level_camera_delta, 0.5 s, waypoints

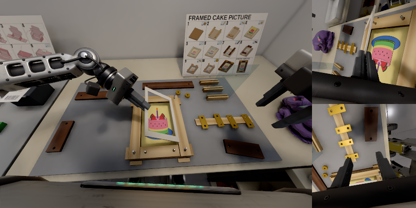R 270 206 130, 0 100 1, 5 1 -100, 48. L -34 277 198, 76 52 -38, -57 82 -4, 2. Base. Head 2 53. Camera 408, 0 80 60, 100 0 0

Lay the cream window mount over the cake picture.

R500500500 L500516500501500500498 B500500500 E500500
